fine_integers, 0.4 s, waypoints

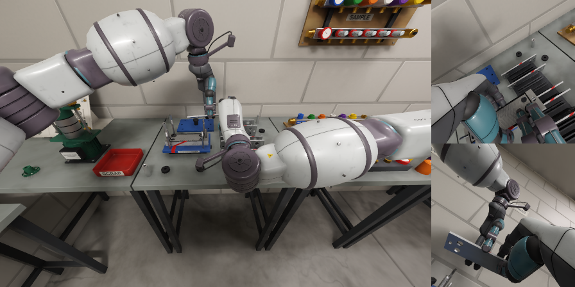R 738 -47 1003, 92 -1 -39, 39 -1 92, 3, tips 21 44 153, 30 67 155, 5 69 155. L 765 5 993, -49 -6 -87, -87 2 49, 53, tips 21 -21 153, 30 -94 155, 6 -94 155. Base. Head -1 37. Camera 268 -2 1229, 79 -2 -61, -2 -100 0
73787,-4695,100349,15024,14862,9937,323,2104,4403,15297,3032,6664,15467,542,6869,15483,76490,462,99267,19040,-19095,-4351,5253,2133,-2107,15324,3009,-9375,15462,613,-9426,15488,0,0,0,-245,6536

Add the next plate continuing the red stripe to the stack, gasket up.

71659,-7471,101851,15092,14921,9888,1995,2097,3521,15300,3035,7741,15460,539,7857,15480,76513,475,99340,19038,-19095,-4348,3772,2225,-3755,15023,3002,-8229,15260,626,-8771,15315,4,10,-1,-256,6536
